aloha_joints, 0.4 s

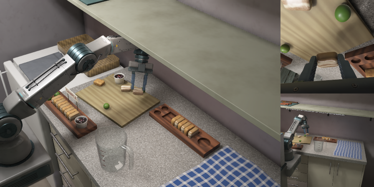R joints 1 61 15 44 -29 103 129, 667 -28 95, -40 -34 -85, 83 -53 -17, 43. Torso joints 538. Base. Camera -56 -1026 979, 48 65 -60, 81 -59 0
[0.025, 1.060, 0.258, 0.770, -0.514, 1.804, 2.252, 0.39, 0.538, 0.000, 0.000, 0.000]

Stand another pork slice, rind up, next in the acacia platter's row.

[0.062, 1.027, 0.298, 0.848, -0.683, 1.732, 1.587, 0.39, 0.538, 0.000, 0.000, 0.000]
